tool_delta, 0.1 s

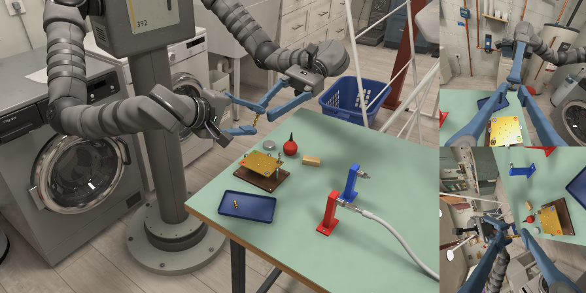R 63 424 702, 74 43 52, -37 90 -23, 38. L 98 418 730, -76 28 -59, -62 -6 78, 25. Camera 639, -2 58 81, 100 4 0

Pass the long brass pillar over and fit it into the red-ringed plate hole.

R500500500500500500494 L500500504500500500490
